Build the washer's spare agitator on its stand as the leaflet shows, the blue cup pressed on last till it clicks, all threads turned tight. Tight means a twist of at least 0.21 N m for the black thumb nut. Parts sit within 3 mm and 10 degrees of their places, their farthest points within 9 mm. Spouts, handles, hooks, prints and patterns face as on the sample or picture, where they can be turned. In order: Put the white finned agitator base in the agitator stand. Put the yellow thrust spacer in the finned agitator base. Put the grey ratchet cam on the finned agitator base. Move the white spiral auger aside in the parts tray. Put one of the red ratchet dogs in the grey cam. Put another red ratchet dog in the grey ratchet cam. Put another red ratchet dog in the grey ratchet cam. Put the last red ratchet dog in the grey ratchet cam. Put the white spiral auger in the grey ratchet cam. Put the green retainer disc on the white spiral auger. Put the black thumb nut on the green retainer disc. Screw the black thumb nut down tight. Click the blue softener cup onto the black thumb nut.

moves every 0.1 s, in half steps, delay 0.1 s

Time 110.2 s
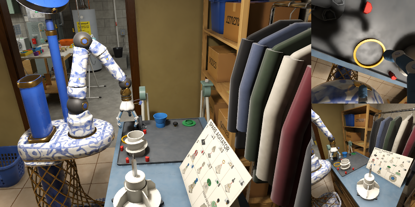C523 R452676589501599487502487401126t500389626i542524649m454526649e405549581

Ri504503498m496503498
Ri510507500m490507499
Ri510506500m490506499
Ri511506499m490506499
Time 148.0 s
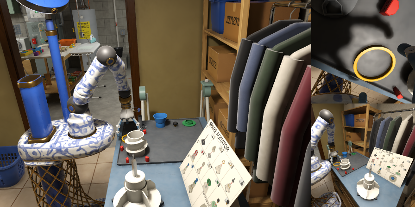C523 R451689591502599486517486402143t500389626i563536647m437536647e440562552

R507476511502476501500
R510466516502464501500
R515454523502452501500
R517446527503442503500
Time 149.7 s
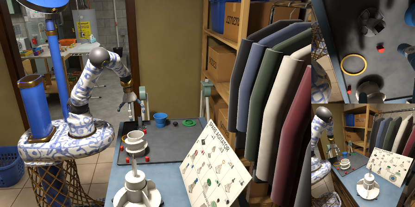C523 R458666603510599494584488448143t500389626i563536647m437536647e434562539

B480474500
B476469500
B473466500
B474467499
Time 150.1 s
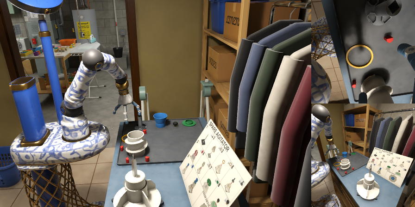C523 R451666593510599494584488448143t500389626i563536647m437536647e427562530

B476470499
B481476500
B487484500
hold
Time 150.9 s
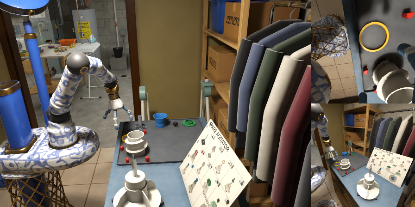C523 R440667578510599494584488448143t500389626i563536647m437536647e416562515

R504550514500476500500
R509570520498468499500
R508580525500462497500
R505576522500462497500e561546532
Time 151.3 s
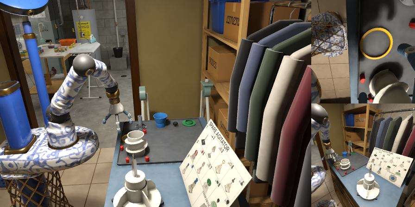C523 R441676580511599495591488461143t500389626i563536647m437536647e423566519

R503558515500470497500
R504538511500482497500
R502516504
R499504502500498500500
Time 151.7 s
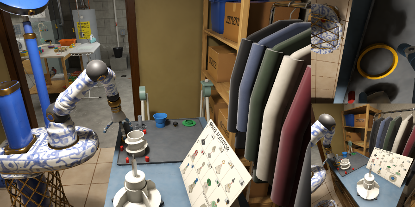C523 R442689584514599497597486482143t500389626i563536647m437536647e433573524

hold
hold
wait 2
R503498500
hold
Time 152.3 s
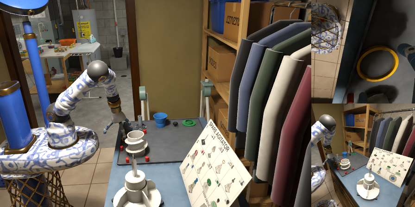C523 R442689584514599497598486483143t500389626i563536647m437536647e434574525

hold
hold
R500514503
R502530504e526530506
R502534504e531538500
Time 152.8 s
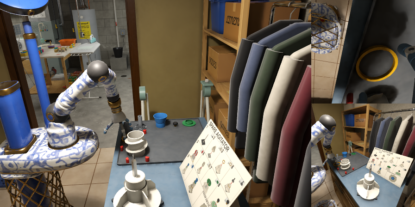C523 R442690584514599497597486483143t500389626i563536647m437536647e434574525

R500530500e527534496
R497516500e514520499
hold
R500500500
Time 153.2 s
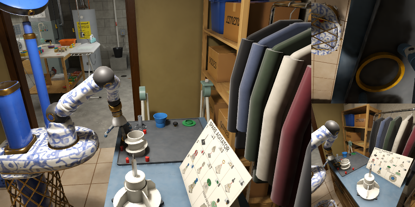C523 R443696585513599497598486483143t500389626i563536647m437536647e440581525

hold
Ri495497500m505497500
Ri489494502m511494502
Ri489494502m511494502
Ri489494501m511494501
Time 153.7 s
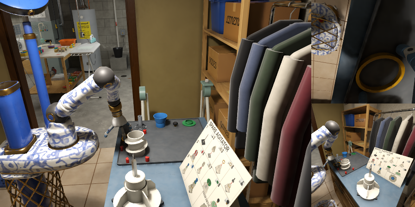C523 R443696585513599497598486483143t500389626i559534647m441534647e440581525

Ri490494501m511494501
R500500500500500500500i490493501m511494501
Ri490494500m511495500
Rm511496500
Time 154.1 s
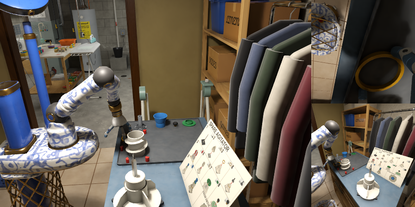C523 R443696585514599497597486483138t500389626i553530648m449528648e439581525

Ri490496500
Ri490497501
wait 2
R498486499
R500466497
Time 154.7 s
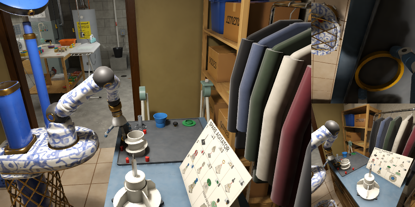C523 R443695585514599497597486483137t500389626i553529648m450528648e439581525

R501434486500504500500
R506408471502506501500
R510392456502508501500
R512386448500510500500e417456421
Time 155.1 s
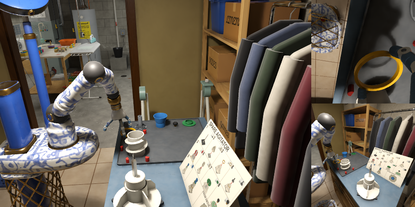C523 R443680581514599498597486480137t500389626i553528648m450527648e431573518

R513386446499510502500e420472421
R515386445499510502500e425484425
R514386442499510502500e429494432
R514386439500512500500e437500435
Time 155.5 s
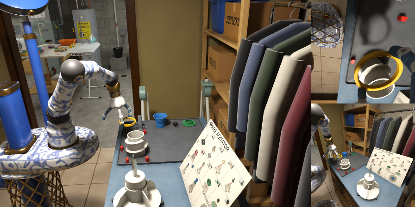C523 R446657570514599497595486473137t500389626i553528648m450526648e413566502

R515392432499514502500e443508440
R516402420499514502500e445512447
R521414408499514502500e447516448
R523428397497516500500e449518452
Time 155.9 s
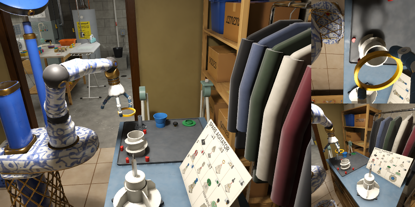C523 R449635555513599496593487465137t500389626i553528648m450526648e401568489

R526446387497518500500e452522455
R527462379497520500500e453524459
R528480375497520500500e457524462
R529494374497520500500e461526465
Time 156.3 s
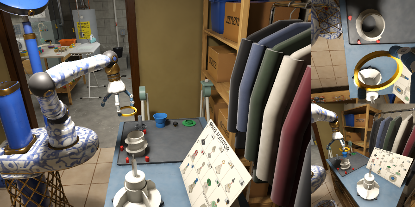C523 R454625532512599495588487454137t500389626i553528648m450526648e390573479

R529500374498520499500e467526468
R527502372498520499500e472526471
R527504372497520500500e479524478
R527506372497520500500e486522483
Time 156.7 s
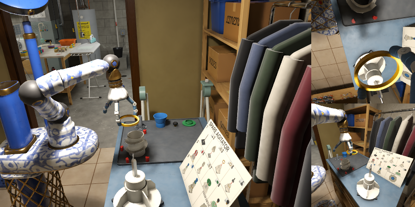C523 R459625506511599493581487442137t500389626i553528648m450526648e383578472

R529508374497520500500e493522484
R527512372498520499500e497522485
R528524375497520497500e503524484
R525538381496520499500e507528482
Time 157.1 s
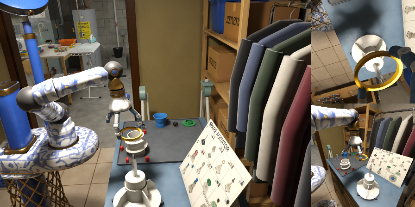C523 R465626480510599492572487432137t500389626i553528648m450526648e381583468

R520560403496518499500e508534481
R517576429498516499500e504538480
R509568461498510499500e501532483
R504548483
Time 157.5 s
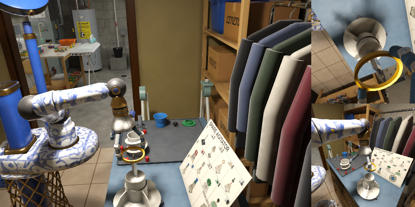C523 R469639462509599490563487424137t500389626i553528648m450526648e383590464

R501526496
R498510499498502499500
hold
hold
